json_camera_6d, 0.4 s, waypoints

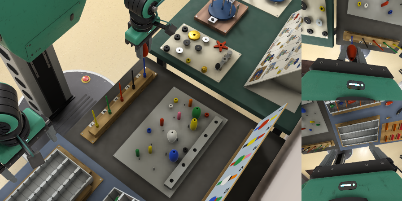R -262 124 791, 1 52 85, -61 68 -41, 110. L -22 -156 1131, 1 52 85, -61 68 -40, 29. Base. Camera 1797, -2 -53 -85
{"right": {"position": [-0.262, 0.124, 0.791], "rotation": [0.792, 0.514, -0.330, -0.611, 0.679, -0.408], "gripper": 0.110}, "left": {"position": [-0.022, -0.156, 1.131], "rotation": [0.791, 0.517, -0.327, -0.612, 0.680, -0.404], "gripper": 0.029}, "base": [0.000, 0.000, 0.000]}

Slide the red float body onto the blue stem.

{"right": {"position": [-0.262, 0.124, 0.791], "rotation": [0.792, 0.514, -0.330, -0.611, 0.678, -0.409], "gripper": 0.110}, "left": {"position": [-0.022, -0.146, 1.146], "rotation": [0.791, 0.514, -0.331, -0.612, 0.678, -0.409], "gripper": 0.000}, "base": [0.000, 0.000, 0.000]}
